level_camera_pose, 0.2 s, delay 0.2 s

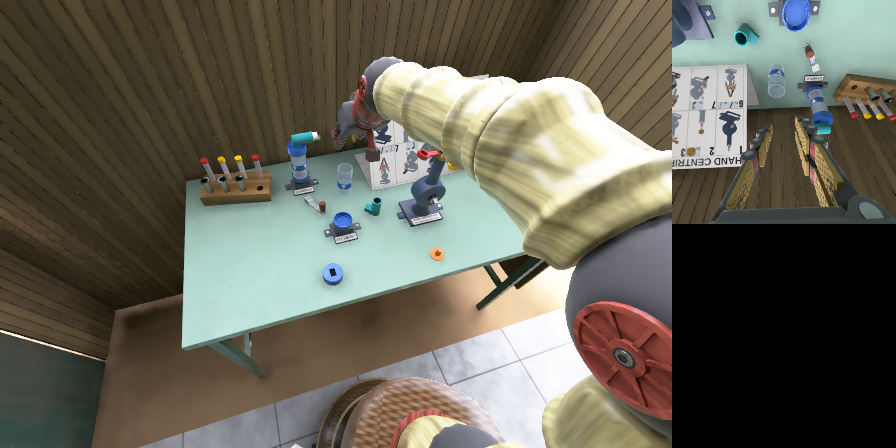R 28 450 590, -18 79 59, -96 -1 -29, 37. Base. Camera 714, 0 81 58, 100 0 0
R507612398482579559404499471037 B500500500

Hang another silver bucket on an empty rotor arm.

R482619399473582550412501452037
